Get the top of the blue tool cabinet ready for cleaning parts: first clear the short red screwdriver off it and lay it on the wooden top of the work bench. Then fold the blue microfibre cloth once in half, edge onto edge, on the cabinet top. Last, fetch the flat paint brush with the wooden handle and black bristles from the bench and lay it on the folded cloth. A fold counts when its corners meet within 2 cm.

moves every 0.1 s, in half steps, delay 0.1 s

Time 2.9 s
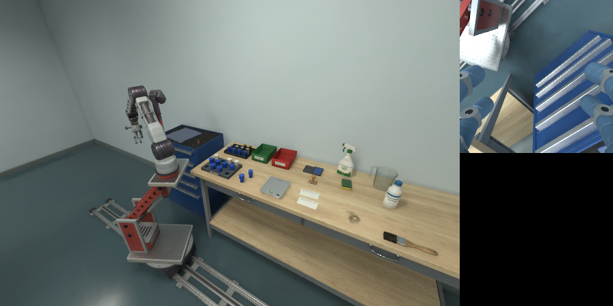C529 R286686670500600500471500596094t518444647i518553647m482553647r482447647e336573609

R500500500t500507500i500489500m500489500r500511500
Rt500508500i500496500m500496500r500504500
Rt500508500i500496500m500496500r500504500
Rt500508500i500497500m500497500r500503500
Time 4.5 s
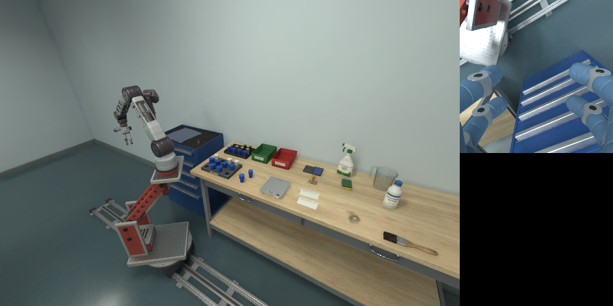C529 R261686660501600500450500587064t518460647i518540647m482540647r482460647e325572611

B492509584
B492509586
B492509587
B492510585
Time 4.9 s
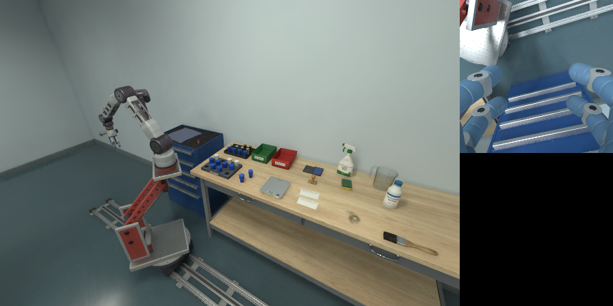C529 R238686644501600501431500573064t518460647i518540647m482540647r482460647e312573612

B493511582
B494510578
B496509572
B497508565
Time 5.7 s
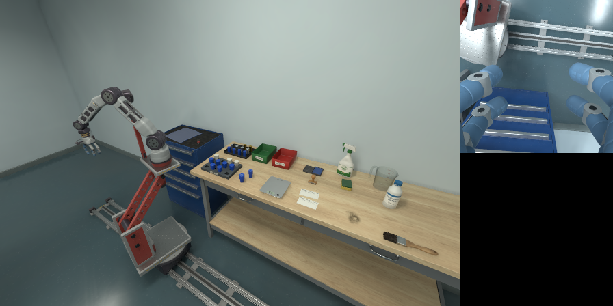C529 R211686612501600501409500542064t518460647i518540647m482540647r482460647e291572608

B499502512
hold
hold
hold
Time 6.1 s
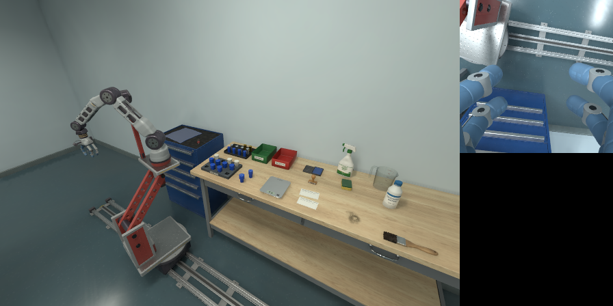C529 R209686609501600501408500539064t518460647i518540647m482540647r482460647e289573608

hold
R514474493500498500500
R527444486500496500500
R543412476500494500500
R550396472500494500500
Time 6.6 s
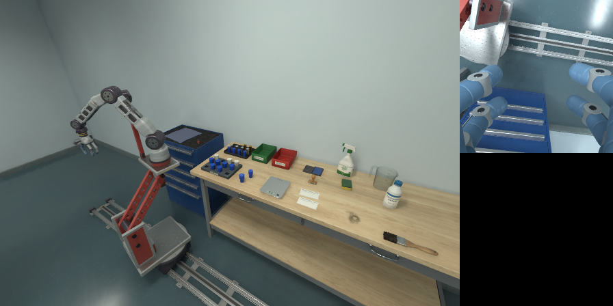C529 R212681608500600501408500538064t518460647i518540647m482540647r482460647e293570607

R560378467500494500500
R564370468500492500500
R567364470498492499500
R568362479498492499500
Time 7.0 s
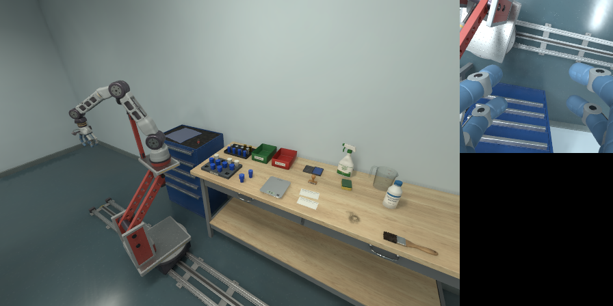C529 R223658602500600501406500534064t518460647i518540647m482540647r482460647e311561605

R567364504500492497500
R564370536501492498500
R556386576501492498500
R548404604500490500500
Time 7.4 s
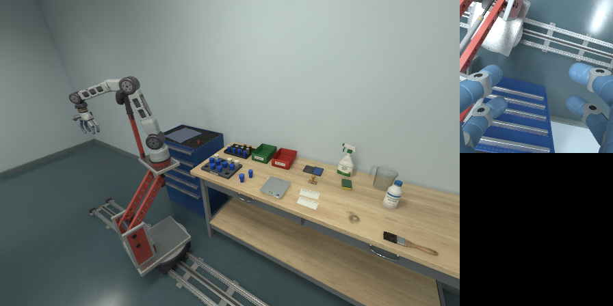C529 R236631602500600501404500529064t518460647i518540647m482540647r482460647e330556606

R543426628500490497500
R543440638501492498500
R546456644501492498500
R555468643501492498500
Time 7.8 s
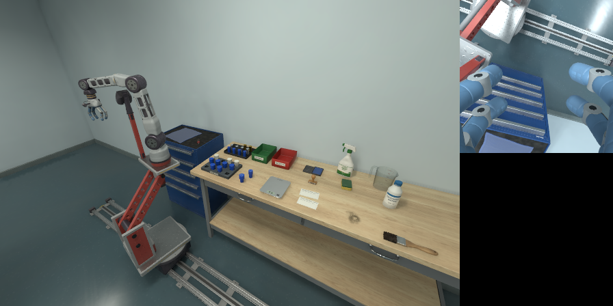C529 R246615625500600500403500523064t518460647i518540647m482540647r482460647e339555609

R566482642501492498500
R573492640503492500500
R581502637503492500500
R585510635503492500500
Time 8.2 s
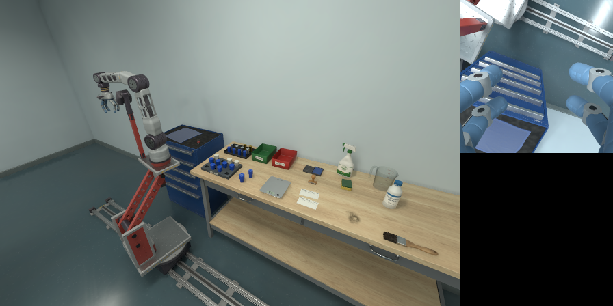C529 R258610653500600500401500517064t518460647i518540647m482540647r482460647e342555610

R589516633501492498500
R592520630501492498500
R595530623501492498500
R603540613503492500500
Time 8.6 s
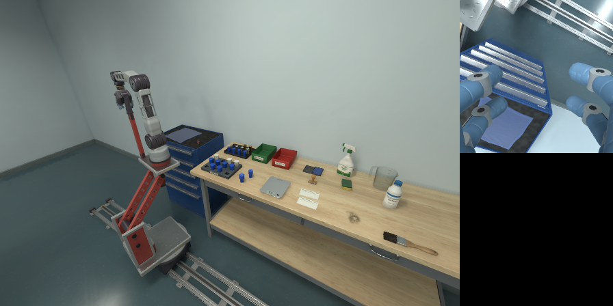C529 R276612678500600499401500511064t518460647i518540647m482540647r482460647e343555612

R612556600504492498500
R616568585503492497500
R619582569503490497500
R621590558501492498500
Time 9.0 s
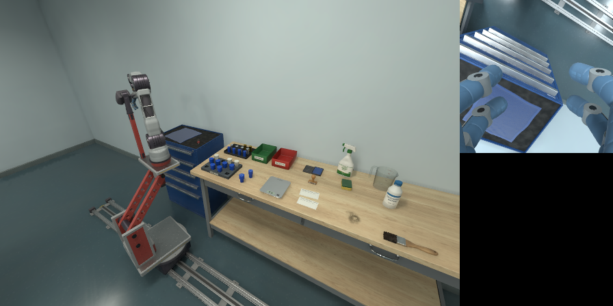C529 R294620696499600500400499507064t518460647i518540647m482540647r482460647e344555615

R623592549501492498500
R622594548501492498500
R620594547501492498500
R623596546501492498500
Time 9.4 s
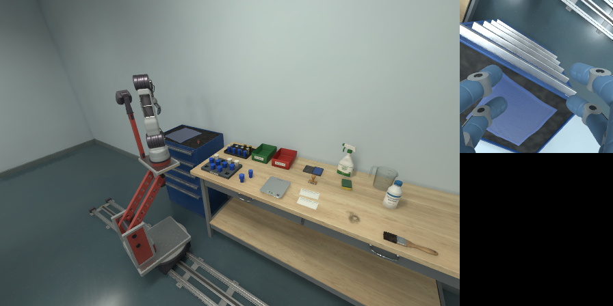C529 R318637707499600500400499501064t518460647i518540647m482540647r482460647e345555619

R623594546501492498500
R624596545501492498500
R623596546503492497500
R624596545503490497500
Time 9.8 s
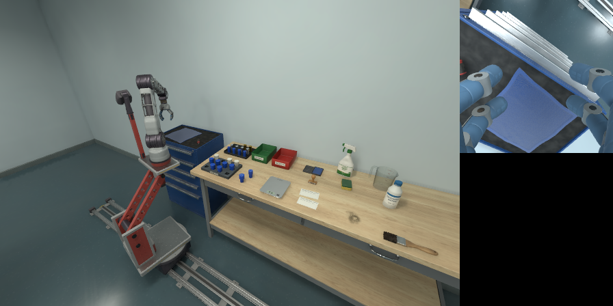C529 R345657716499600500400499494064t518460647i518540647m482540647r482460647e348557630

R623594546500490497500
R624594545500492497500
R622598545501492498500
R619598543501492498500
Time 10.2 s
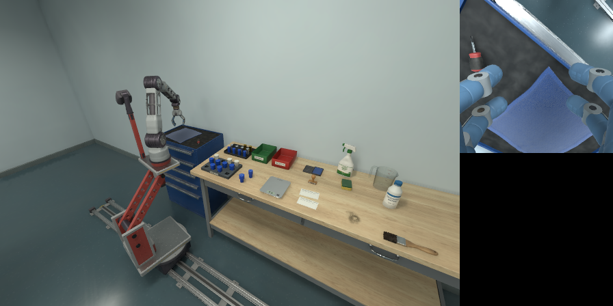C529 R369675725499600499401499488064t518460647i518540647m482540647r482460647e355562646

R610598540501492498500
R600596537501494498500
R584592531501494498500
R569586527501494498500
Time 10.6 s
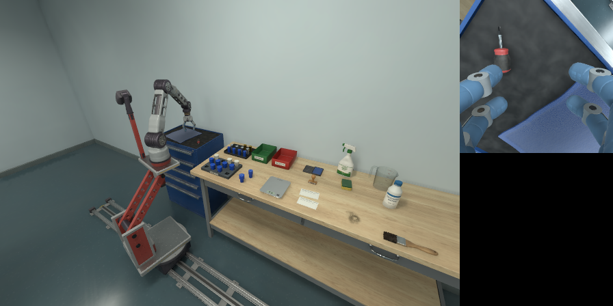C529 R390693733499600500402499483064t518460647i518540647m482540647r482460647e367572663

R553574521501494498500
R543562518
R531548513501498498500
R522536508501498498500
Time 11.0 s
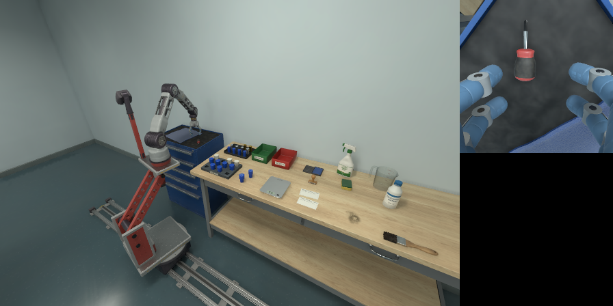C529 R401709737499600500402499479064t518460647i518540647m482540647r482460647e375582673

R510522503
R504508501
hold
hold
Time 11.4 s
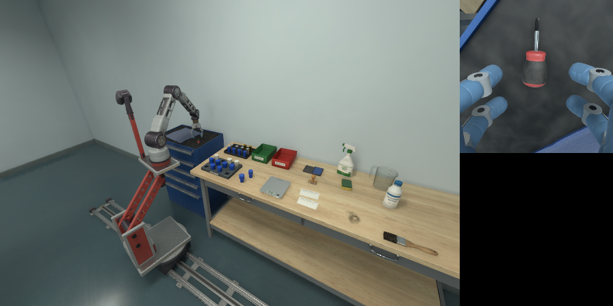C529 R404714738500600500402500478064t518460647i518540647m482540647r482460647e378585676

hold
R501524498498508499500t500504500i500496500m500496500r500504500
R503546497498514499500t500505500i500495500m500495500r500505500
R503558497500514500500t500505500i500495500m500495500r500505500
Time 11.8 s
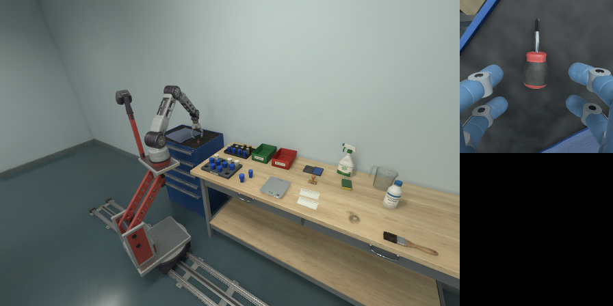C529 R405716738500600500402500481061t518462647i518538647m482538647r482462647e378586676

R503550497500508500500t500504499i500494499m500494499r500506499
R501542498t500513497i500482496m500482496r500518496
R500532500t500501500i500499500m500499500r500501500
R500516500i500504501m500504501r500496501
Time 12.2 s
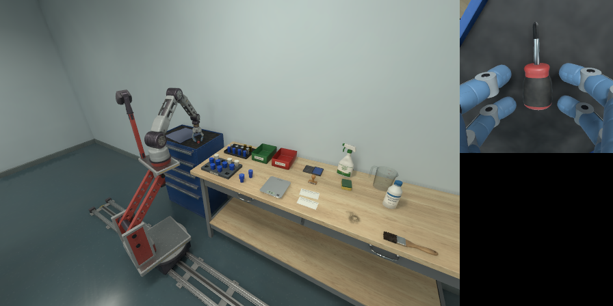C529 R405726738500600499401500486039t518471645i518526645m482526645r482474645e380591681

hold
hold
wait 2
R500502500
R500508500
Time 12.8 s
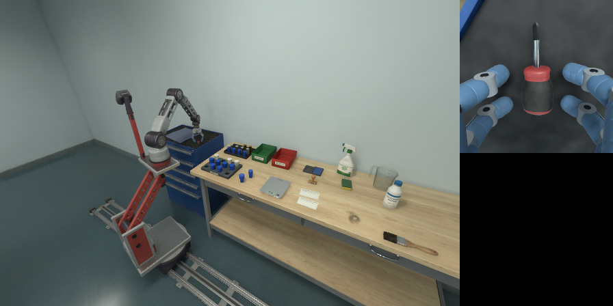C529 R405727738500600500401500486051t518466647i518534647m482534647r482466646e381592682

R500512500
R500512500
R500512500
R500512500
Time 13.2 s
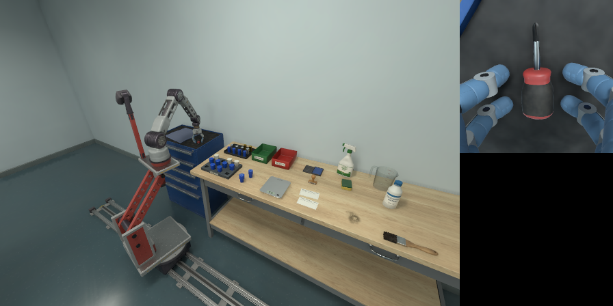C529 R405729738500600500401500486051t518466647i518534647m482534647r482466646e381593683

R500512500
R500512500
R500514500
R500500500
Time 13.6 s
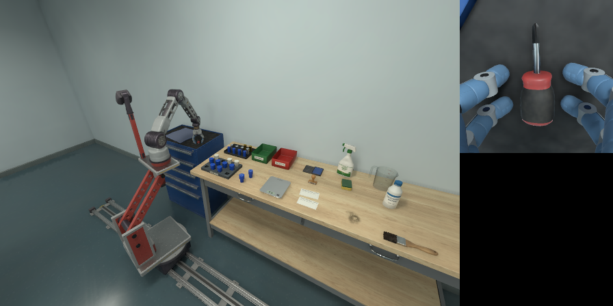C529 R405731738500600500401500486051t518466647i518534646m482534646r482466646e381595684

hold
hold
hold
hold
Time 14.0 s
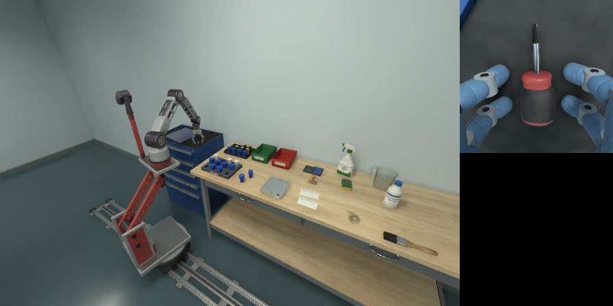C529 R405731738500600499401500486052t518466647i518534646m482534646r482466646e381595684

hold
R500498503t500503500i500497500m500497500r500503500
R500496506t500506500i500494500m500494500r500506500
Rt500509500i500491500m500491500r500509500
Rt500511500i500489500m500489500r500511500
R499500502t500511500i500488500m500488500r500512500
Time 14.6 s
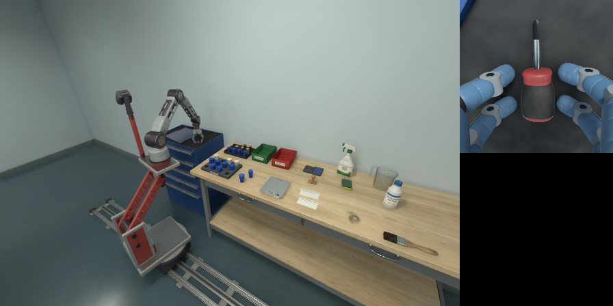C529 R405730739500600500401500486038t518474647i518527646m482527647r482472647e381594684

Rt500502500i500498500m500497500r500502500
Rt500505498i500492497m500491497r500509497
Rt500511495i500483493m500482493r500519493
Rt500516494i500477491m500476490r500525490
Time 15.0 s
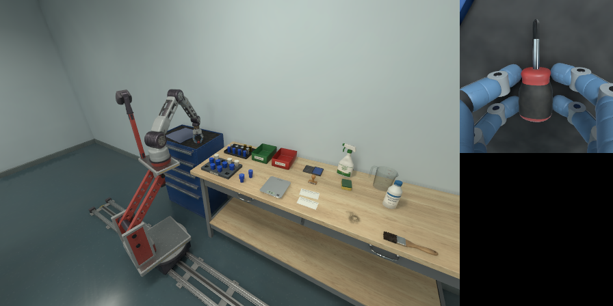C529 R405730739500600500401500486026t518479646i518522646m482523647r482477647e381595684

Rt500514494
Ri500480492r500523491
hold
hold
R501478498500504500500
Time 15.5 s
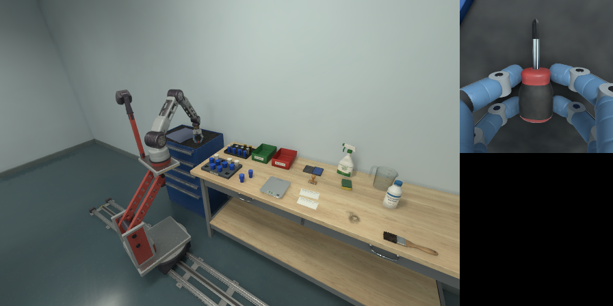C529 R405730739500600500401500486023t518481646i518520645m482521646r482478646e381595684

R505458494500506500500
R524436481500510500500
R547432466500512500500
R572442446500514500500
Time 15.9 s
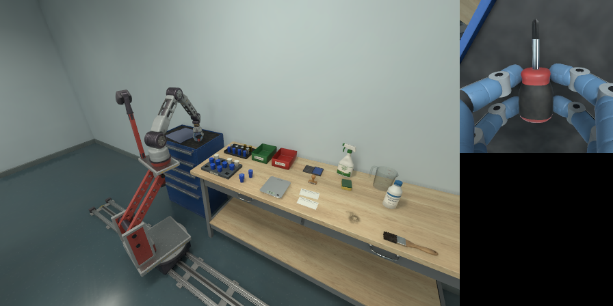C529 R408722737500600500400500491023t518481646i518520645m482521646r482478646e381590680

R591464430500516500500
R603484422500518500500
R604494420500518500500
R604500420498516499500
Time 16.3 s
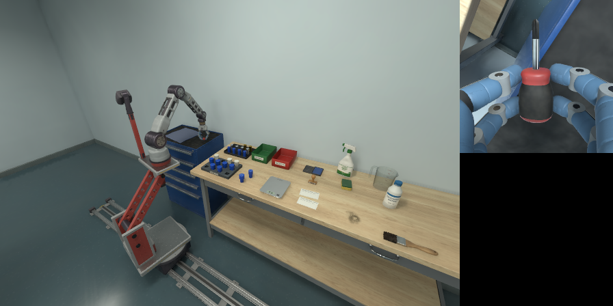C529 R426715723500600500400500503023t518481646i518520645m482521646r482478646e388584669

R605500419498516499500
R605500419500516500500
R604500420500518500500
R604500420498518499500
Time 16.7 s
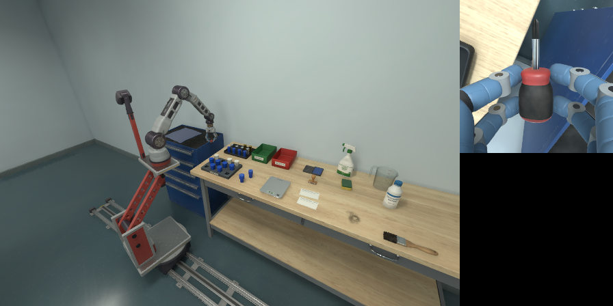C529 R447715707500600500401500514023t518481646i518520645m482521646r482478646e399584661

R606500422498516499500
R606500422498516499500
R604500420500518500500
R604500420500518500500
